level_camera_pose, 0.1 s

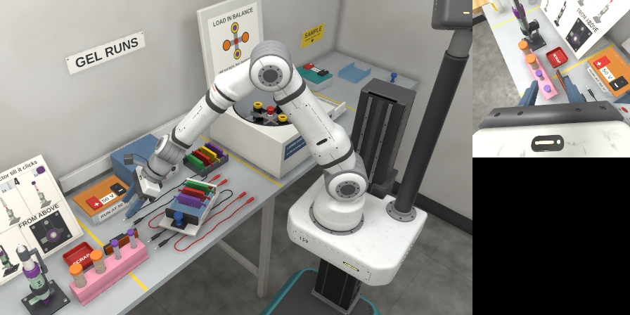R -313 904 884, -60 77 -22, -36 -1 93, 53. Base. Camera 1117, 0 63 78, 100 0 0
R422726471440577478464499593053 B500500500

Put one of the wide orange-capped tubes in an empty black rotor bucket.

R412729461440575472457499590053
